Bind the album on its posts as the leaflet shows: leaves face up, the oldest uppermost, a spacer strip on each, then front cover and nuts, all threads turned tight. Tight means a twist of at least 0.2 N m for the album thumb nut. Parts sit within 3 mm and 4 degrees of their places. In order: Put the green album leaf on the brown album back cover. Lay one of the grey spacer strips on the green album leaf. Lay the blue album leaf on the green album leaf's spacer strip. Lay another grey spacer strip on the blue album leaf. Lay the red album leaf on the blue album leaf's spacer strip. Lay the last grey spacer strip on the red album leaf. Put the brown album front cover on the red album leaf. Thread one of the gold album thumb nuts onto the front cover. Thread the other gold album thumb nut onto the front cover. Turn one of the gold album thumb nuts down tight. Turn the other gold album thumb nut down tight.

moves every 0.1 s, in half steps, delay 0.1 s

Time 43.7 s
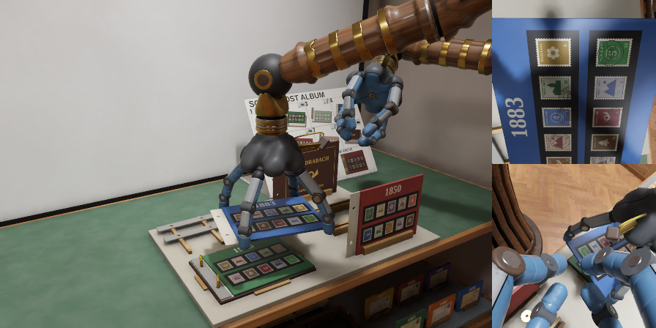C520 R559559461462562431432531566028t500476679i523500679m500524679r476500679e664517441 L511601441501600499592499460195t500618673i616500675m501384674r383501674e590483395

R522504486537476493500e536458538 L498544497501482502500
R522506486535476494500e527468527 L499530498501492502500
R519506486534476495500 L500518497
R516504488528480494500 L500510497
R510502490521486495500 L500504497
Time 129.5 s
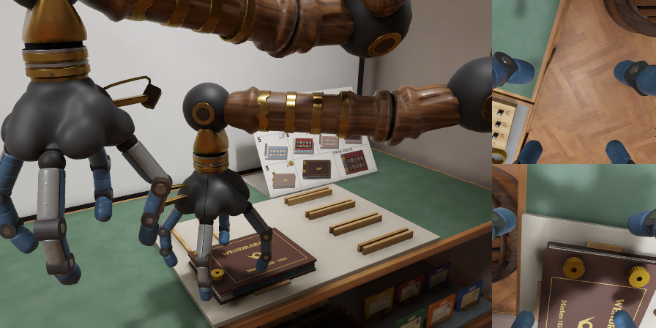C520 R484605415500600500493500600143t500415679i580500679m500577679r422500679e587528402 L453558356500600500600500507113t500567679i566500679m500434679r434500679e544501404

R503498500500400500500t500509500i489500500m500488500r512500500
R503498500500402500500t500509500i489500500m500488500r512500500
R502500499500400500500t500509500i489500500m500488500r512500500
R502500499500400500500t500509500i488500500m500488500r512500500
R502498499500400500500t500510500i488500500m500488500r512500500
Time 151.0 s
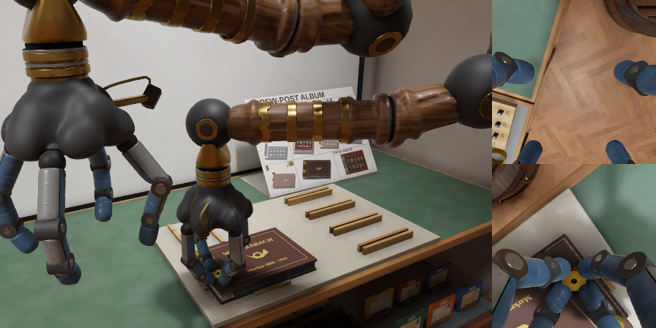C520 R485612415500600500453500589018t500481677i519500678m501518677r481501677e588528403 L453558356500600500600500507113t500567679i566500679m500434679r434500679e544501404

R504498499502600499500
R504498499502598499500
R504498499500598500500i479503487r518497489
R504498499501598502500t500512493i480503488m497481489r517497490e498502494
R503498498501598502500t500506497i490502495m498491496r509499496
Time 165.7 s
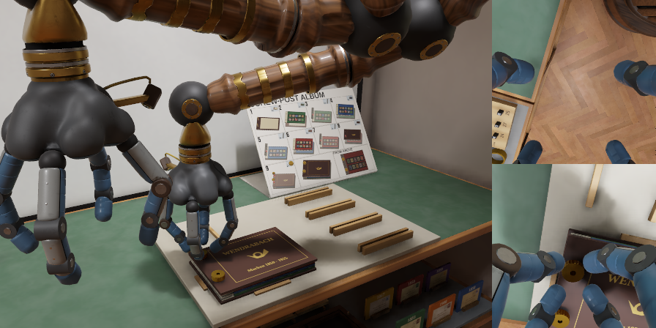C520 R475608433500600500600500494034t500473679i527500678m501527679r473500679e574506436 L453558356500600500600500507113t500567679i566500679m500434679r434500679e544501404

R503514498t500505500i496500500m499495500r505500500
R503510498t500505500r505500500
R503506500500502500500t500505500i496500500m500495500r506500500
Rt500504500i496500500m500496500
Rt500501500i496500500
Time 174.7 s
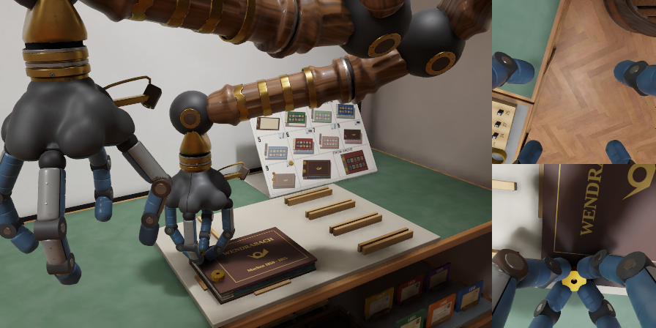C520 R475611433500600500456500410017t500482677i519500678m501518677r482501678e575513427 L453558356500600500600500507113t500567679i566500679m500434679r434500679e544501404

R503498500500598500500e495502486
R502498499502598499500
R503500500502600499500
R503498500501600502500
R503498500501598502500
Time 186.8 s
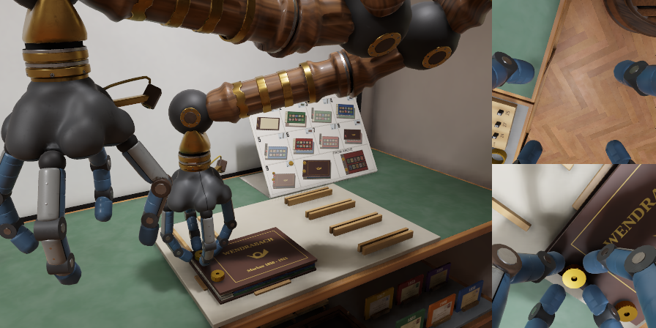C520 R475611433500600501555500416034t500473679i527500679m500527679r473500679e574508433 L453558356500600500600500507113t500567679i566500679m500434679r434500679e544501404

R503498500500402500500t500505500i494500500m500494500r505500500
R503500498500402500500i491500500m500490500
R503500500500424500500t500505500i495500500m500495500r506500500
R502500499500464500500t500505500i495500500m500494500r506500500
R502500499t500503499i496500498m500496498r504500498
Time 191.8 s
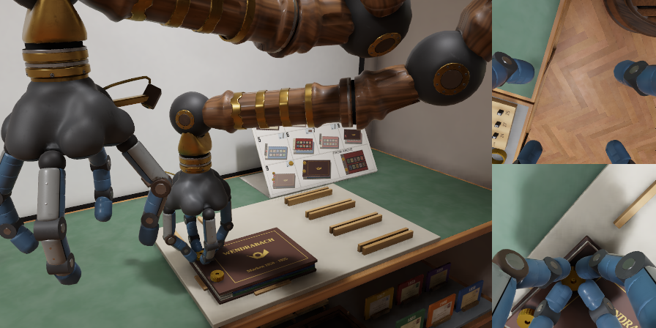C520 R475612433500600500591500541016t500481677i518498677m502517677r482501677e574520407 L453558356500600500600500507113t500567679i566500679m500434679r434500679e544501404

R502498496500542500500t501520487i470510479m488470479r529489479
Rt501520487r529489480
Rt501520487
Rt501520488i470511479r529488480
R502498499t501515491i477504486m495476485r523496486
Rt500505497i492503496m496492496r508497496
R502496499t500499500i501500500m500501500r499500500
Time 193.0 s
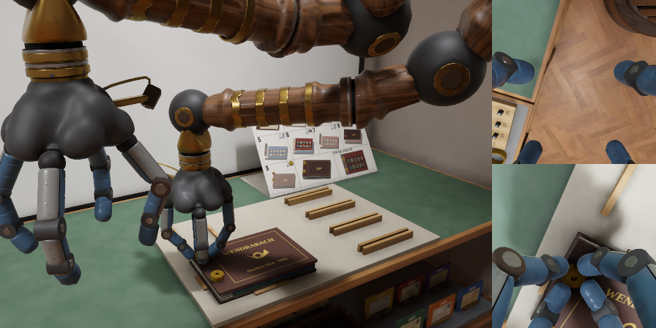C520 R475609433500600500598500518024t500477677i521498677m503520677r479502677e575520408 L453558356501600500600499507113t500567679i566500679m500434679r434500679e544501404

R520454490t500497501i505501501m498505501r496499501
R517468493i504501501m498504501r497499501e516506511
Rt500498501m498503501r497499501e505496526
R503500500t500498501i502501501m499502501r498499501e500492530
Re499490528
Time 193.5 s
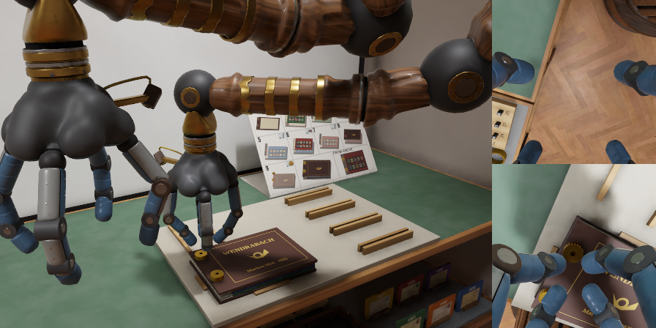C520 R478602432500600500598500518032t500474678i526499678m500526678r474501678e579522410 L453558356500600500600500507113t500567679i566500679m500434679r434500679e544501404

Re499488528
Rm500501500e500488530
Re500490530
Re500488530
Re497486530
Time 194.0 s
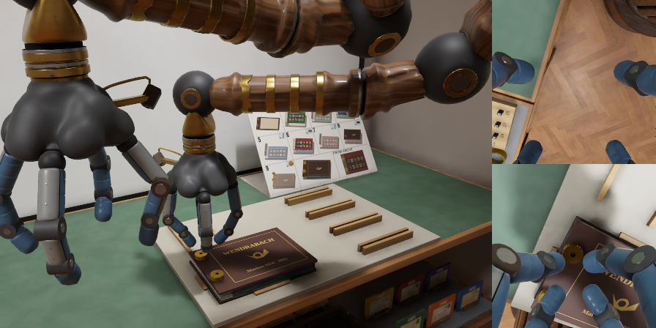C520 R477603432500600500598500517034t500473679i527500679m500527679r473500678e580520418 L453558356500600500600500507113t500567679i566500679m500434679r434500679e544501404

Re497486530
R506494498t500497500i503500500m500503500r497500500e503490528
R526470488t500491500i509500500m500509500r491500500e526508515
R549446476t500486500i514500500m500514500r486500500e550526500
R563436468t500483500i517500500m500517500r482500500e558532487
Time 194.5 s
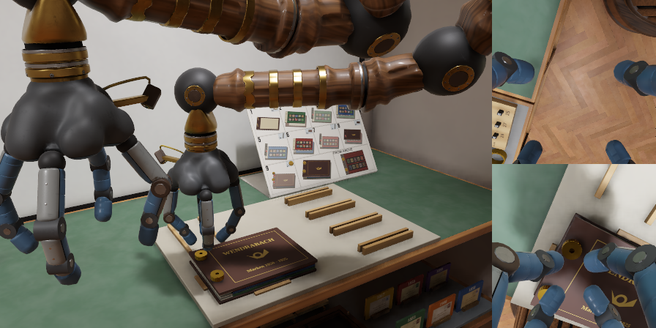C520 R481598430500600500598500518044t500468679i531500679m500532679r469500678e587522422 L453559356501600500600499507113t500567679i566500679m500434679r434500679e544501404

R565436467t500482500i519500500m500518500r481500500e554530482
R561440468t500482500i519500500m500519500r481500500
R557444473t500482500i519500500m500519500r481500500
R545458480t500483500i519500500m500519500r481500500
R529474486t500488500m500514500
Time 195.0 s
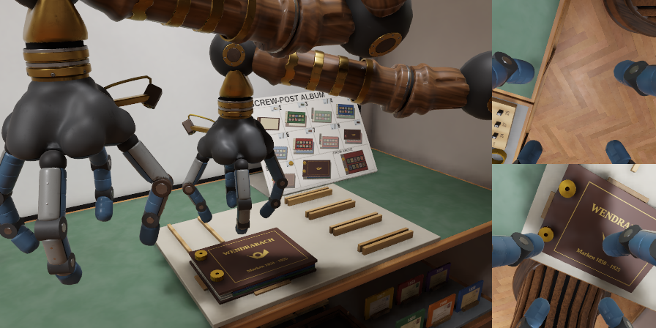C520 R497581422499600500598501518105t500437679i561500679m500561679r439500678e601529415 L453558356501600500600499507113t500567679i566500679m500434679r434500679e544501404

R514486492
hold
R502498499
hold
hold
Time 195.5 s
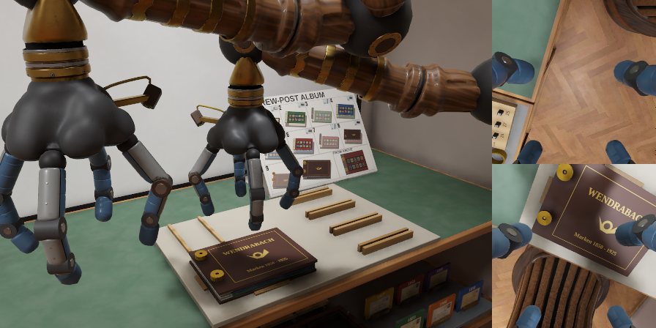C520 R499580421500600500598500518119t500431679i569500679m500569679r431500678e601530415 L453558356500600500600500507113t500567679i566500679m500434679r434500679e544501404

hold
hold
R503500498
hold
R502500499
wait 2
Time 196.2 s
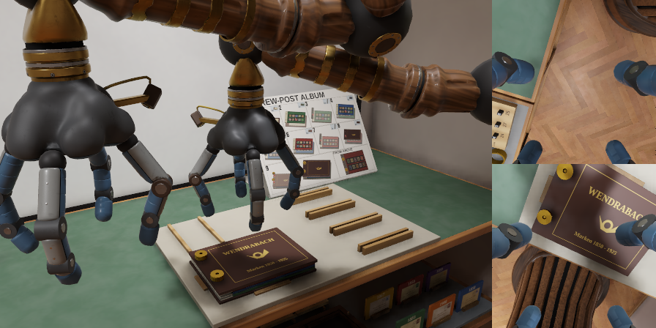C520 R499580421500600500598500518119t500431679i569500679m500569679r431500678e601530415 L453558356500600500600500507113t500567679i566500679m500434679r434500679e544501404

hold
hold
hold
hold
hold
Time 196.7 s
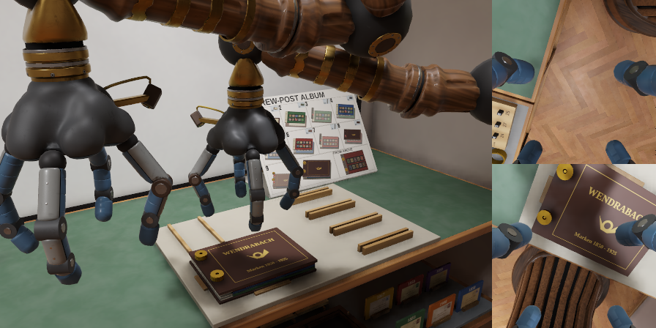C520 R499580421500600500598500518119t500431679i569500679m500569679r431500678e601530415 L453558356500600500600500507113t500567679i566500679m500434679r434500679e544501404

done
